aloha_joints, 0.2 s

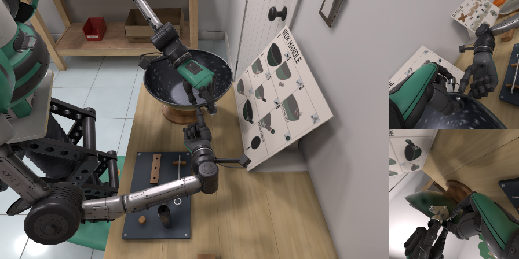R joints 17 30 -9 79 110 -81 89, 485 -154 133, 10 90 43, 8 42 -90, 5, tips 15 33 124, 17 60 126, 7 45 69, -10 41 63, -21 40 56. L joints 95 17 -108 91 59 -23 39, 499 -153 154, 14 -24 -96, -50 82 -28, 31, tips 15 -15 124, 15 -77 125, 6 -45 63, -10 -43 56, -22 -42 51. Torso joints 304. Base. Camera 341 -603 646, 17 60 -78, 96 -29 -1
[1.657, 0.297, -1.886, 1.591, 1.033, -0.404, 0.682, 0.32, 0.015, -0.015, 0.124, 0.015, -0.077, 0.125, 0.006, -0.045, 0.063, -0.010, -0.043, 0.056, -0.022, -0.042, 0.051, 0.289, 0.530, -0.149, 1.382, 1.918, -1.406, 1.557, 0.05, 0.015, 0.033, 0.124, 0.017, 0.060, 0.126, 0.007, 0.045, 0.069, -0.010, 0.041, 0.063, -0.021, 0.040, 0.056, 0.304, 0.000, 0.000, 0.000]

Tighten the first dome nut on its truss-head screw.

[1.654, 0.301, -1.884, 1.595, 1.026, -0.400, 0.684, 0.17, 0.016, -0.033, 0.121, 0.017, -0.061, 0.123, 0.006, -0.045, 0.063, -0.010, -0.044, 0.056, -0.021, -0.042, 0.051, 0.288, 0.530, -0.149, 1.384, 1.918, -1.405, 1.558, 0.00, 0.004, 0.038, 0.124, 0.026, 0.055, 0.126, 0.007, 0.045, 0.068, -0.010, 0.041, 0.062, -0.021, 0.040, 0.056, 0.304, 0.000, 0.000, 0.000]
